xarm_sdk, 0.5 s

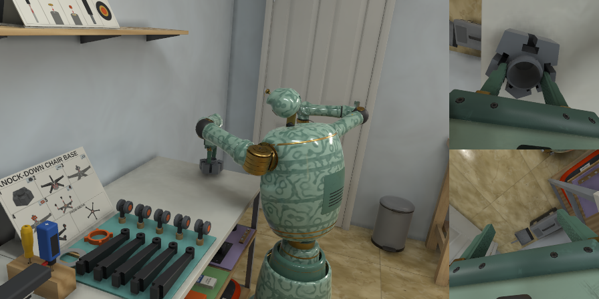R 328 -429 160, 0 -1 -100, 0 100 -1, 110. L 598 2 87, 0 1 -100, -41 91 1, 60. Base. Camera -707 1353 791, 63 -70 -32, -73 -68 7
right.set_servo_cartesian([327.9, -429.3, 160.4, -179.7, 0.1, -180.0])
right.set_gripper_position(850)
left.set_servo_cartesian([598.4, 2.5, 87.3, 179.3, 0.3, -155.8])
left.set_gripper_position(461)
base.move(0.0, 0.0, 0.0)

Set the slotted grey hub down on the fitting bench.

right.set_servo_cartesian([327.7, -428.5, 160.8, -179.6, 0.1, -180.0])
left.set_servo_cartesian([541.1, 122.4, 96.8, 179.4, 0.3, -148.8])
left.set_gripper_position(382)
base.move(-0.1, 0.0, 0.0)
